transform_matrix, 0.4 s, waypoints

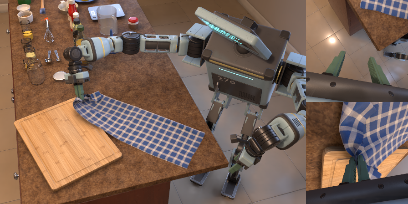R 585 -616 56, 39 39 -83, -11 92 39, 6. L 661 166 123, 1 -37 -93, -100 0 0, 54. Camera 1617 272 1273, -66 -32 -68, -47 88 3
right matrix: -0.913 -0.105 0.394 0.585 0.064 0.917 0.394 -0.616 -0.402 0.386 -0.830 0.056; gripper: 0.006
left matrix: 0.000 -1.000 0.005 0.661 -0.929 -0.002 -0.370 0.166 0.370 -0.005 -0.929 0.123; gripper: 0.054

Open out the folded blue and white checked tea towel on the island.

right matrix: -0.908 -0.096 0.409 0.585 0.041 0.949 0.313 -0.625 -0.418 0.301 -0.857 0.052; gripper: 0.026
left matrix: 0.016 -1.000 0.011 0.657 -0.907 -0.019 -0.420 0.108 0.420 -0.004 -0.907 0.113; gripper: 0.049
